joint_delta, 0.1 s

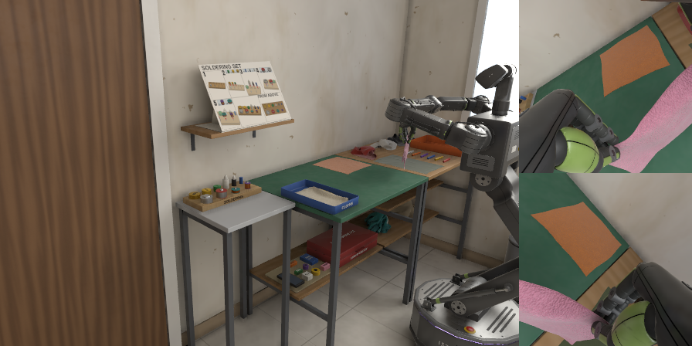R joints 102 50 -93 108 -106 66 -134, 519 -166 189, 0 0 -100, 95 30 0, 0, tips 15 34 124, 21 47 125, 4 48 125, -12 47 121, -28 49 109. L joints 107 16 -90 113 71 -102 110, 427 3 212, 2 1 -100, -96 -26 -2, 0, tips 15 -36 126, 21 -50 125, 4 -49 127, -13 -47 122, -28 -49 109. Torso joints 363. Base. Camera -589 1946 711, 70 -64 -31, -67 -74 0

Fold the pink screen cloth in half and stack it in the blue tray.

R500495499496500501500500t502516495i499490496m500496497r500500500l500500500 L499504499500499502497500t502476491i499509496m501508496r500500500l501499500 B510509529
